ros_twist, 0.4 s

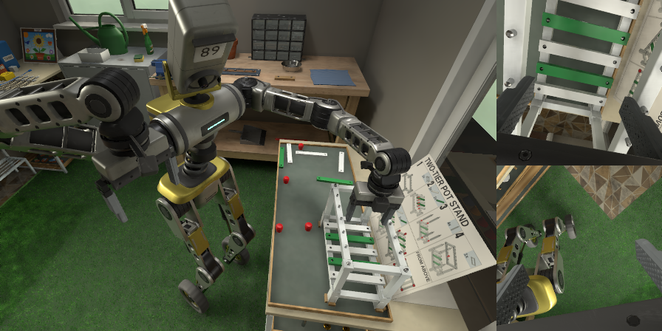R 247 -319 474, 0 0 -100, 0 -100 0, 110. L 586 104 241, 1 -2 -100, 86 52 0, 88. Base. Camera 612 -463 844, -48 59 -66, 78 62 -1

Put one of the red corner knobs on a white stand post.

right_twist: {linear: {x: 0.000, y: 0.000, z: 0.000}, angular: {x: 0.00, y: 0.00, z: 0.00}}
right_gripper: {position: 0.110}
left_twist: {linear: {x: -0.123, y: 0.128, z: 0.090}, angular: {x: 0.02, y: 0.01, z: -0.19}}
left_gripper: {position: 0.048}
cmd_vel: {linear: {x: 0.000, y: 0.000}, angular: {z: 0.000}}
